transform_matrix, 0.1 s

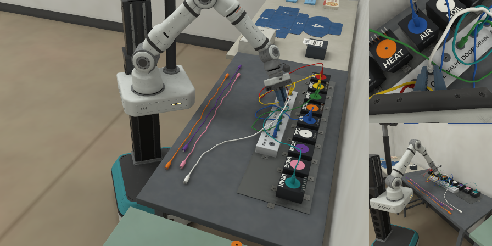R 408 538 75, 55 16 -82, 28 -96 0, 12. Base. Camera 1651 -252 994, -78 21 -59, 26 96 0
matrix: 0.784 0.278 0.554 0.408 0.227 -0.960 0.162 0.538 0.577 -0.001 -0.817 0.075; gripper: 0.012
base: 0.000 0.000 0.000

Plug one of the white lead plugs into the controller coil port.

matrix: 0.785 0.279 0.554 0.408 0.228 -0.960 0.160 0.538 0.576 0.000 -0.817 0.064; gripper: 0.000
